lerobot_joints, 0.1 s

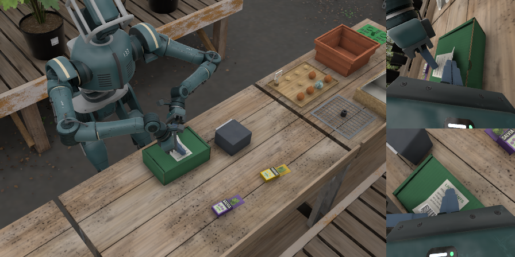R joints 89 25 -87 86 -95 59 8, 571 5 96, 33 45 -83, 81 -59 0, 0. L joints 65 46 -75 122 -141 40 -27, 488 16 98, 59 -68 -44, -58 3 -82, 0. Torso joints 340. Base. Camera 1431 -716 1382, -52 47 -72, 65 76 2
{"right_j1.pos": 89.2, "right_j2.pos": 24.7, "right_j3.pos": -86.7, "right_j4.pos": 85.5, "right_j5.pos": -95.2, "right_j6.pos": 59.3, "right_j7.pos": 7.9, "right_grip.pos": 0, "left_j1.pos": 64.8, "left_j2.pos": 45.7, "left_j3.pos": -74.8, "left_j4.pos": 121.9, "left_j5.pos": -141.0, "left_j6.pos": 39.8, "left_j7.pos": -26.6, "left_grip.pos": 0, "t1.pos": 340.3, "forward.pos": 0.0, "left.pos": 0.0, "turn_left.pos": 0.0}

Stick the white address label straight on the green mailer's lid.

{"right_j1.pos": 89.0, "right_j2.pos": 24.3, "right_j3.pos": -86.9, "right_j4.pos": 84.8, "right_j5.pos": -95.0, "right_j6.pos": 59.6, "right_j7.pos": 7.6, "right_grip.pos": 0, "left_j1.pos": 65.1, "left_j2.pos": 45.7, "left_j3.pos": -74.9, "left_j4.pos": 121.7, "left_j5.pos": -140.3, "left_j6.pos": 39.9, "left_j7.pos": -26.7, "left_grip.pos": 16, "t1.pos": 339.6, "forward.pos": 0.0, "left.pos": 0.0, "turn_left.pos": 0.0}
